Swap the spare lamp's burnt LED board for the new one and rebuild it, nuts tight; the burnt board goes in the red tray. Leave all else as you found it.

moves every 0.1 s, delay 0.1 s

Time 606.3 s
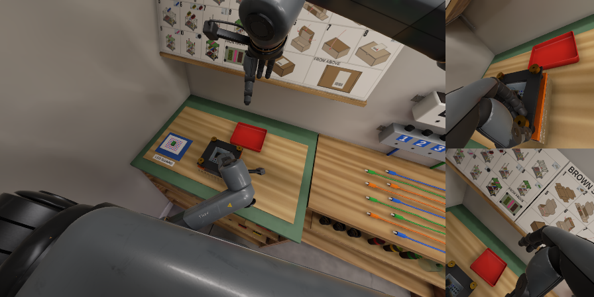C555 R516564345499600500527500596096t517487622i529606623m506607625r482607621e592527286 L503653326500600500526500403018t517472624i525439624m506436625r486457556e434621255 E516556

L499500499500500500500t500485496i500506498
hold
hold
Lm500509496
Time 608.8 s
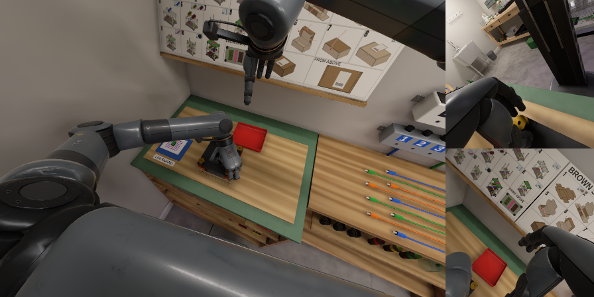C555 R516564345500600500527500596096t517487622i529606623m506607625r482607621e592527286 L502653326500600500458500591035t517479623i526428625m506427624r487459566e419583314 E516556

hold
L499499499
hold
hold
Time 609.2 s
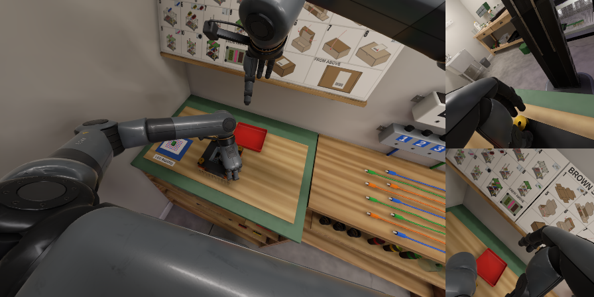C555 R516564345500600500527500596096t517487622i529606623m506607625r482607621e592527286 L503652326500600500460500592035t517479623i526428625m506427624r487459566e420583315 E516556

Lt500495500i499505500m500505500
L500500500500499499500t500490500i499510500m500510500
Lt500496500i500502500m500502500
L499499500500499500500t501491498i500503499m500503499r500500498
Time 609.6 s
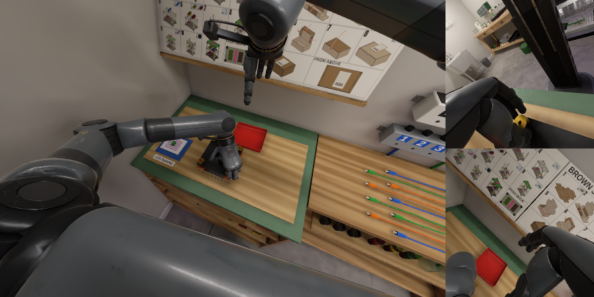C555 R516564345499600500527500596096t517487622i529606623m506607625r482607621e592527286 L502653326500600500459500591023t516474624i525435625m506434625r487459566e419583314 E516556

L500499500500499500500t502487496i500503498m500503497r500500497
L501500500500495500500t502486496i500505498m500505498r500500497
L502499498500475500500i500504499m500505498r500500497
L503497497500454500500t501487496i500505499m500507498r500500497
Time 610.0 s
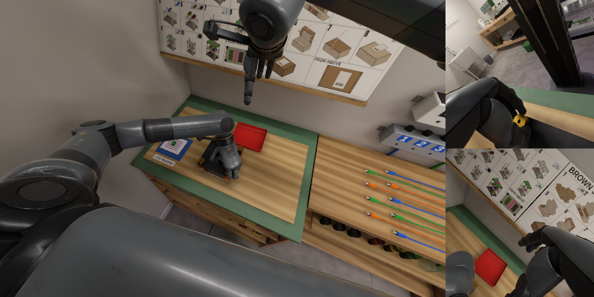C555 R516564345499600500527500596096t517487622i529606623m506607625r482607621e592527286 L502653326500600500444500583019t518471623i525436623m506434623r487459563e415583312 E516556

L503497497500445500500r500500497
L503498498500444500500t500486496r500500497
L503498499500447499500
L503498501501450499500t501486496i500505499r500499498
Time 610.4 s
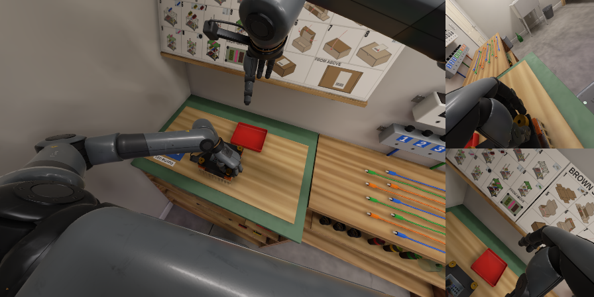C555 R516564345500600500527500596096t517487622i529606623m506607625r482607621e593527286 L503652326499600499403499525019t517471623i525437623m506434624r487459559e403583303 E516556

L502498502501450499500r500499498e490533454
L501498503501448499500
L500498503501445500500
L501498503501443500500r500499499
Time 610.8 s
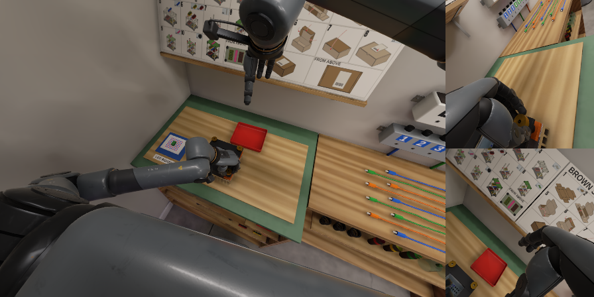C555 R516564345500600500527500596096t517487622i529606623m506607625r482607621e592527286 L503652326500600499419499442019t517471623i525436624m506434624r487458557e401601278 E516556

L501499502501442500500
L501499502501442501500
L500499503500443501500
L500500503500446501500e560520481
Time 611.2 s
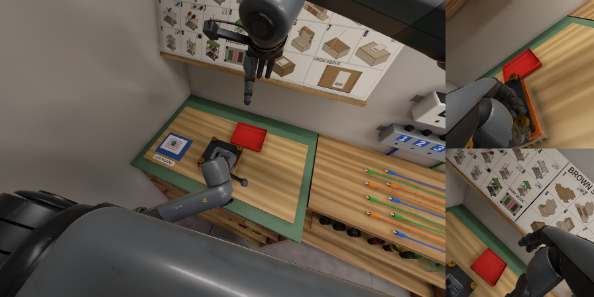C555 R516564345500600500527500596096t517487622i529606623m506607625r482607621e592527286 L503653326501600499493499400019t517471623i525437624m506435623r486457556e424619258 E516556

L500499502501465501500
L499499502501487501500
hold
hold
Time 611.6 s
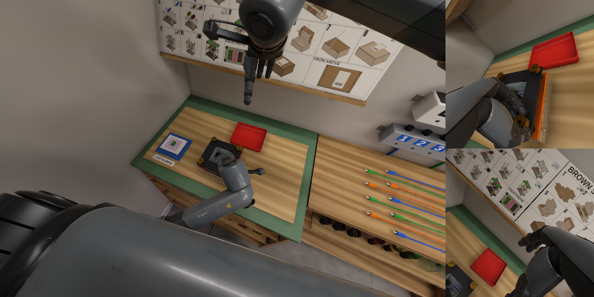C555 R516564345499600500527500596096t517487622i529606623m506607625r482607621e592527286 L503652326501600500525500403019t516471623i525437624m506435623r486457556e434621256 E516556

L499500500500500500500
hold
hold
hold
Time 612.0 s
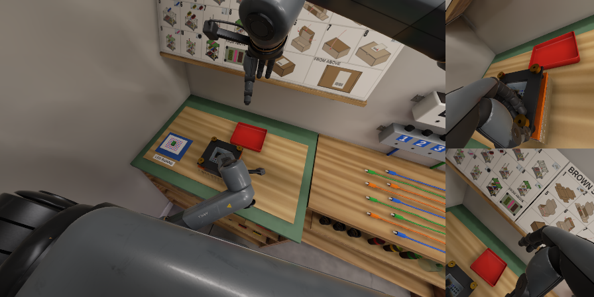C555 R516564345499600500527500596096t517487622i529606623m506607625r482607621e592527286 L503653326501600500526500403019t517471623i525437624m506435623r486457556e434621255 E516556

L499500500500500500500
hold
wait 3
L499500501500502500500t501492498i500503499m500503499
L499499502500504500500t499500500i500501500m500501500
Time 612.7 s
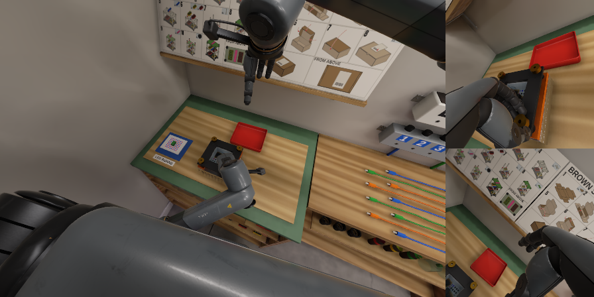C555 R516564345499600500527500596096t517487622i529606623m506607625r482607621e592527286 L503653326501600500526500404019t517471623i525437624m506435623r486457556e434621255 E516556

Lt500501500i500499500m500499500
L500500501500506501500t500501500i500498500m500498500
L500499500500526501500t500501500i500497500m500497500
L500497499500547500500t500501499i500497500m500497500e447485516
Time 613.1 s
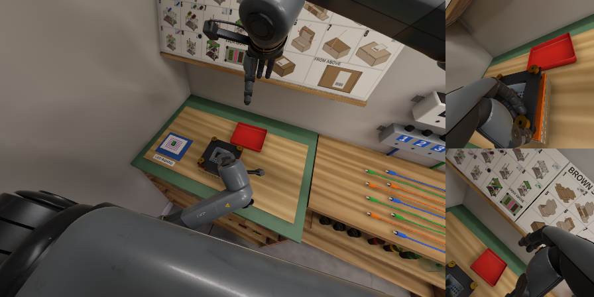C555 R516564345499600500527500596096t517487622i529606623m506607625r482607621e592527286 L503652327500600500508500400024t517475623i525435624m506433624r486457556e428620257 E516556

L498497499500557500500t500504500i501494501m500496501r500501504
L498497500500559499500t500504500m500496501r500502506e441466535
L498498500500558499500i500496501r500502507
L499499500500558499500i500498500m500498500r500501505
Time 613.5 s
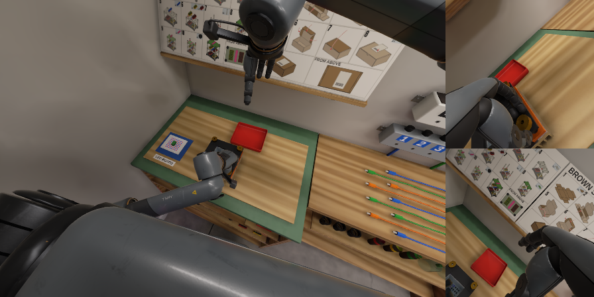C555 R516564345500600500527500596096t517487622i529606623m506607625r482607621e593527286 L503651327499600500430500429033t517479623i526429625m506429625r487460562e405607272 E516556

L501499499500557499500r500500504
L501498498499554499500i500499500
L500498498499552499500
L500499498499551499500r500500501e514470544
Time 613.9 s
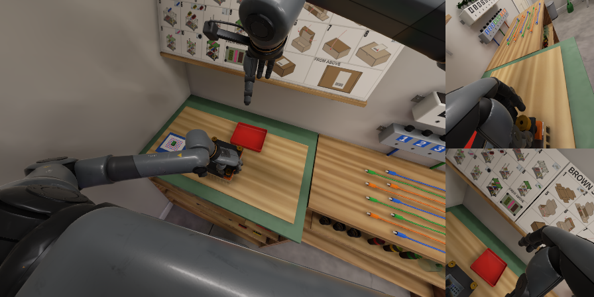C555 R516564345500600500527500596096t517487622i529606623m506607625r482607621e592527286 L503651326499600500400499493035t517479623i526428625m506428624r487460566e398590291 E516556

L500499499499553500500
L500500499499555499500
L499501500499556499500
L499502501499555499500
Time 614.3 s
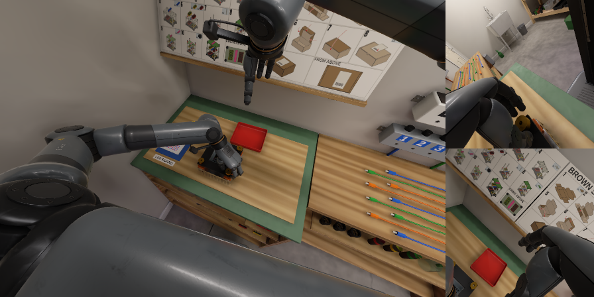C555 R516564345500600500527500596096t517487622i529606623m506607625r482607621e592527286 L502652326500600501433499575035t517479623i526428625m506428624r487460567e412581311 E516556

L499501501499536500500
L500500500500513500500
L499500499500503500500
hold
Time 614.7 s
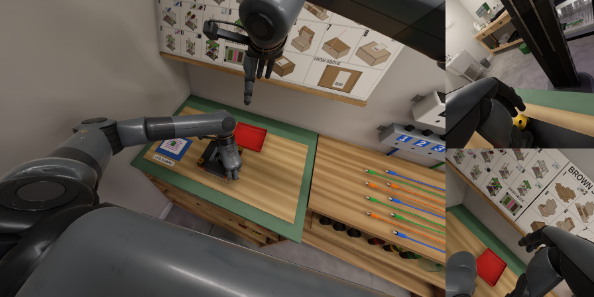C555 R516564345499600500527500596096t517487622i529606623m506607625r482607621e592527286 L502652326500600500461500592035t517479623i526428625m506428624r487460567e419582315 E516556

hold
L501500500500499500500t500498500i500503500m500502500
L501500500500498500500t500493500i499506500m500508500
Lt500490500m500510500
